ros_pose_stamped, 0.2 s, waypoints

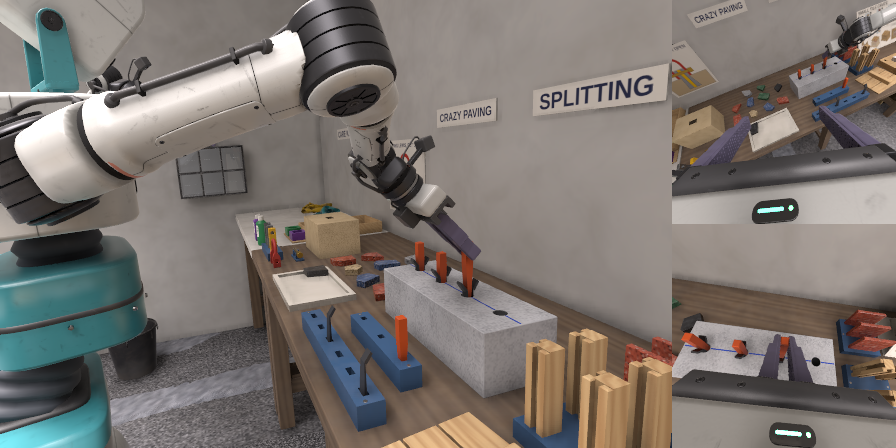R 657 -265 198, 67 -19 -71, -28 -96 0, 13. L 348 256 433, 69 -42 -59, -55 -83 -5, 128. Base. Camera 71 -738 399, 53 83 -19, 83 -55 -7
right_pose: {position: {x: 0.6574, y: -0.2651, z: 0.1978}, orientation: {x: 0.916, y: -0.131, z: 0.376, w: 0.053}}
right_gripper: {position: 0.0134}
left_pose: {position: {x: 0.3478, y: 0.2557, z: 0.4331}, orientation: {x: 0.850, y: -0.268, z: 0.442, w: 0.108}}
left_gripper: {position: 0.1280}
base: {forward: 0.0000, left: 0.0000, turn_left: 0.000}

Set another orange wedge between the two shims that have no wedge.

right_pose: {position: {x: 0.6573, y: -0.2651, z: 0.1728}, orientation: {x: 0.916, y: -0.131, z: 0.376, w: 0.052}}
right_gripper: {position: 0.0085}
